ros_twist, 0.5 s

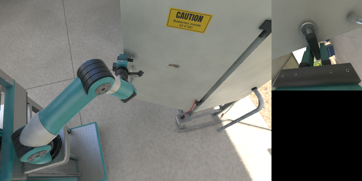R 655 256 1099, 28 93 -25, -13 -22 -97, 20. Camera 549 -307 1843, 14 43 -89, 96 -28 2

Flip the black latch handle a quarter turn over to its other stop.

twist: {linear: {x: -0.001, y: -0.001, z: -0.002}, angular: {x: -0.01, y: -0.03, z: 0.00}}
gripper: {position: 0.050}
